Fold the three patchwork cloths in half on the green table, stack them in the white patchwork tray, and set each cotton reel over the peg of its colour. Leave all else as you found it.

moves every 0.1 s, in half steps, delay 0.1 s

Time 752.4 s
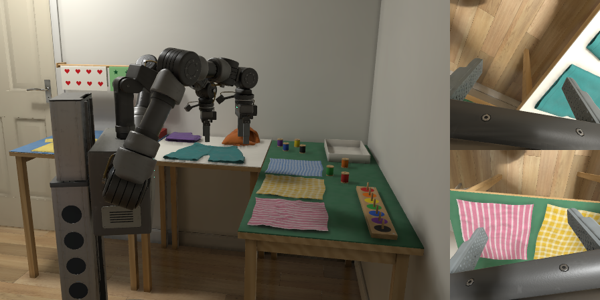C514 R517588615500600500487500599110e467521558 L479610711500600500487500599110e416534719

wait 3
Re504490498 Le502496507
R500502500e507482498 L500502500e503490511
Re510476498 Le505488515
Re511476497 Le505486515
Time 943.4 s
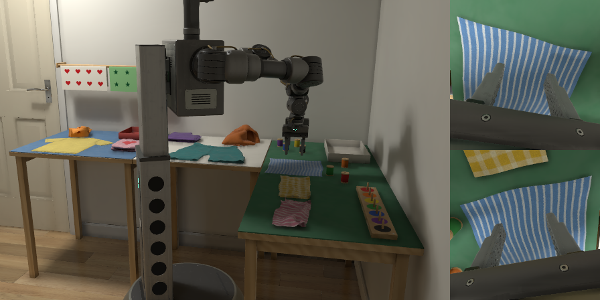C514 R577627700500600500402500518056e577532646 L586627747499600500598501482055e541524771

R500546500 L501546501
R500546500 L500548500
R499548499 L501548501
R501548499 L501548501
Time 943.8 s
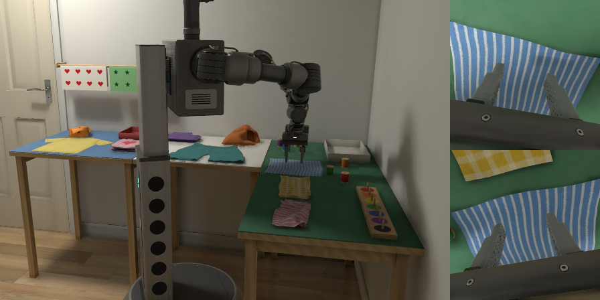C514 R577634700500600500402500519056e576537647 L586635747499600500598501481055e541530770

R500546500 L499546501
R500536500 L500536500
R499526501 L500526500
R500514500 L500514500
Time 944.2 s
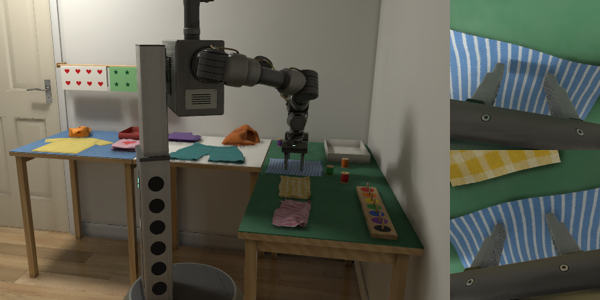C514 R577644700500600500402500519056e575544648 L587644747499600500598500481055e541537767

hold
hold
R500498500
hold
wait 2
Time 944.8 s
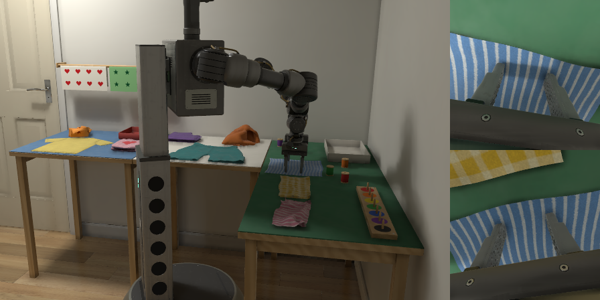C514 R577645700500600500402500519056e574545648 L586645747500600500598500481055e541538767

R500502500 L499500499
R500504500 L499504499
R500506500 L500506500
R500506500 L500506500
R500506500 L500506500
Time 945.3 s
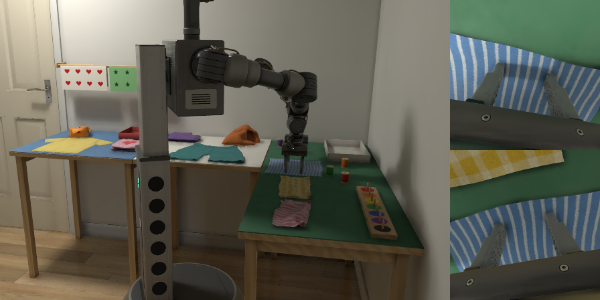C514 R577646700500600500402500519056e574545648 L586646747500600500598500481055e541539767

R499506499 L500506500
R499506499500500500497
hold
hold
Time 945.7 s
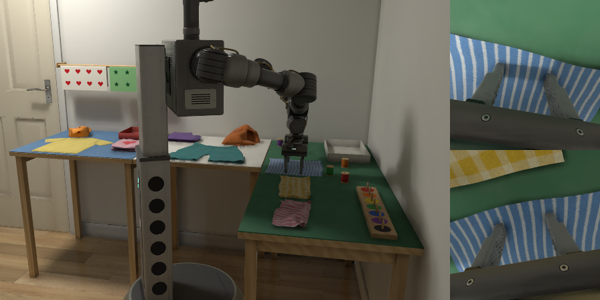C514 R577646700500600500402500519054e574546648 L586646747500600500598500481055e541539767

hold
hold
R501506499500500500497 L500506500500500500496
hold
hold
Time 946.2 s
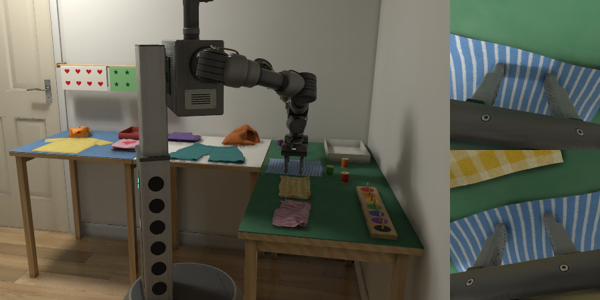C514 R577646700500600500402500519052e574546648 L586646747500600500598500481052e541539767

hold
R501504499500500500495 L500506500500500500495
hold
R501506499500500500496 L500506500500500500495
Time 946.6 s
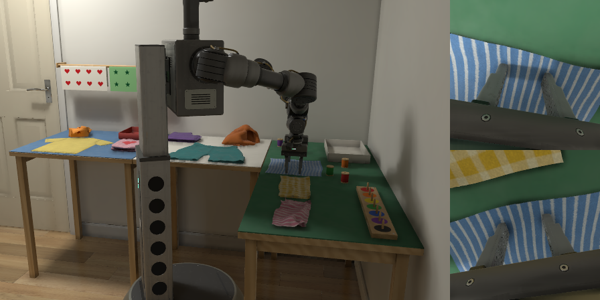C514 R577646700500600500402500519047e574546648 L586646747500600500598500481048e541539767

hold
R501506499500500500495 L500506500500500500496
hold
R503504500500500500495 L501506499499500501494
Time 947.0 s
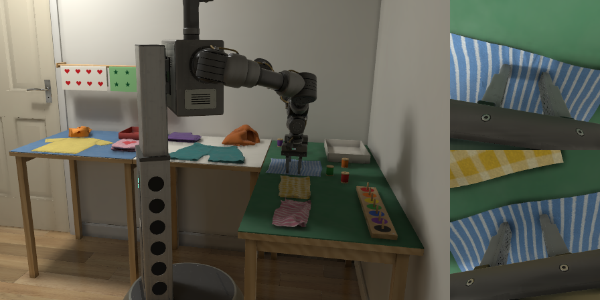C514 R577646700500600501402500519040e574546648 L586646747500600500598500481040e541539767

hold
R500506500500500500495 L500508500500500500496
hold
R500506500500500500496 L499506499500502500496
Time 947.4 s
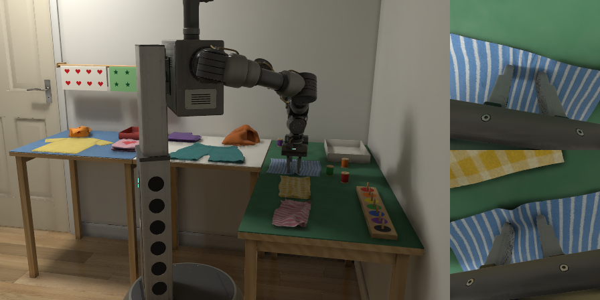C514 R577646700500600500402500519032e574546648 L586646747500600500598500481032e541539767

hold
R503506500500500500495 L500506500499500501495
hold
R501504499500500500495 L500508500500500500495
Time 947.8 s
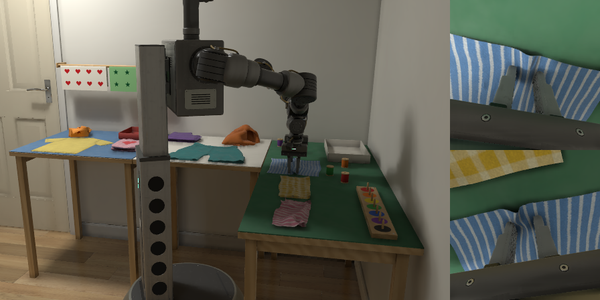C514 R577646700500600500402500519024e574546648 L586646747500600500598500481024e541539767

hold
R500506500500500500495 L500506500500500500495
hold
hold
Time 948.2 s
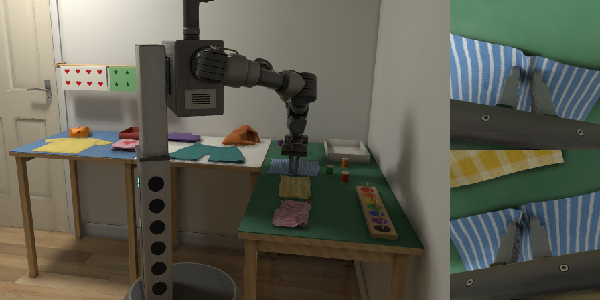C514 R577646700500600500402500519016e574546648 L586646747500600500598500481016e541539767

hold
R500506500499500501496 L500506500500500500496
hold
R501506499500500500494 L500508500499500501494
R501506499500500500494 L500508500499500501494
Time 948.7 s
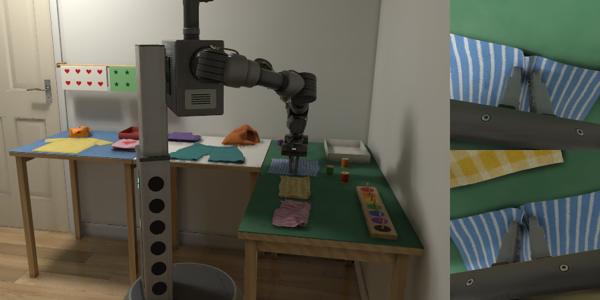C514 R577646700500600500402500519007e574546648 L586646747500600500598500481006e541539767

L500506500
L499506501500500500495
hold
hold
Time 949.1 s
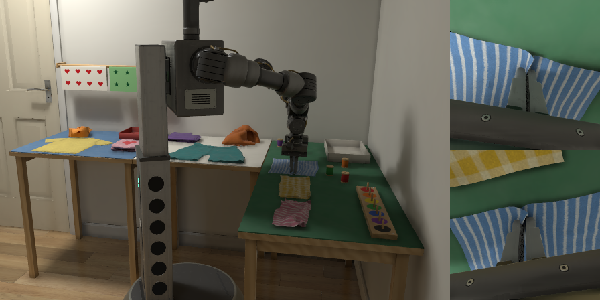C514 R577646700500600500402500519005e574546648 L586646747500600500598500481002e541539767

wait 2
L500508500
hold
L499506501
hold
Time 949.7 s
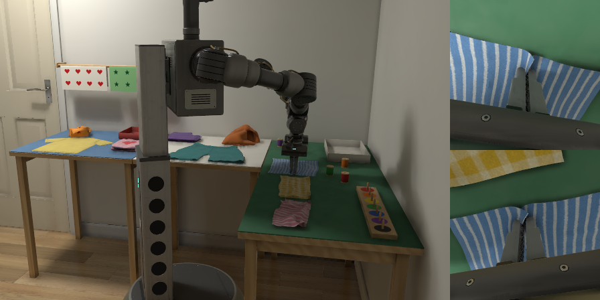C514 R577646700500600500402500519005e574546648 L586646747500600500598500481002e541539767

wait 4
L500508500
hold
L499506501
hold
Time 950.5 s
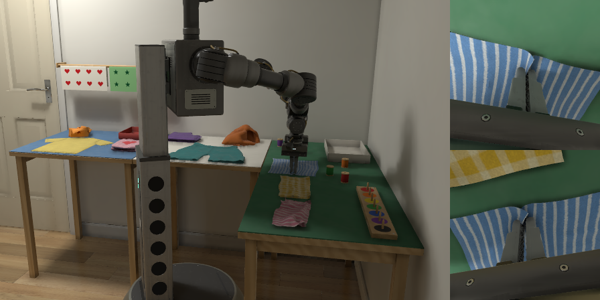C514 R577646700500600500402500519005e574546648 L586646747500600500598500481002e541539767

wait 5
L500508500
hold
L499506501
hold
